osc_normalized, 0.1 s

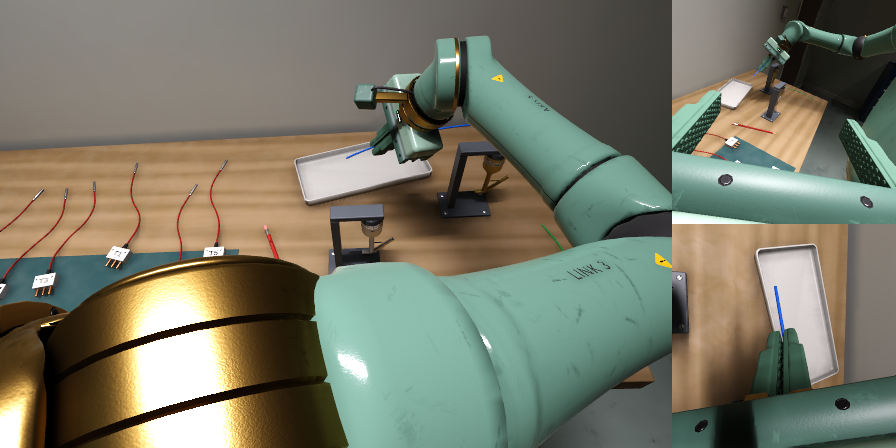R 466 -453 987, 45 29 -84, 88 -2 47, 2. L 337 144 1160, 11 -99 -7, -99 -11 5, 110. Base. Camera 3 -284 1457, 58 -11 -81, -27 -96 -6

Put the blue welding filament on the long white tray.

[0.115, 0.051, -0.046, 0.060, 0.013, -0.005, 1.00, 0.000, 0.000, 0.000, 0.000, 0.000, 0.000, -1.00, 0.000, 0.000, 0.000]
